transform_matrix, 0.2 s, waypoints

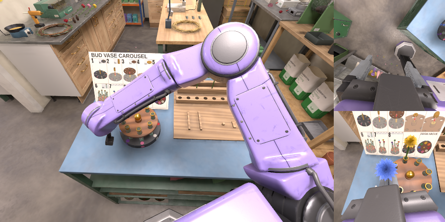R 556 12 185, 72 -14 -68, -17 -98 3, 5. L 374 453 443, 0 0 -100, 0 -100 0, 94. Base. Head -23 50. Camera 121 -29 635, 60 -25 -76, -38 -92 0
right matrix: 0.670 -0.172 0.722 0.556 -0.098 -0.985 -0.144 0.012 0.736 0.026 -0.677 0.185; gripper: 0.005
left matrix: 1.000 0.000 0.001 0.374 0.000 -1.000 0.000 0.453 0.001 0.000 -1.000 0.443; gripper: 0.094
base: 0.000 0.000 0.000
head: -0.393 0.867

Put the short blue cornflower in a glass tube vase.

right matrix: 0.694 -0.180 0.697 0.557 -0.104 -0.983 -0.150 0.013 0.713 0.032 -0.701 0.162; gripper: 0.007
left matrix: 1.000 0.000 0.001 0.374 0.000 -1.000 0.001 0.453 0.001 -0.001 -1.000 0.443
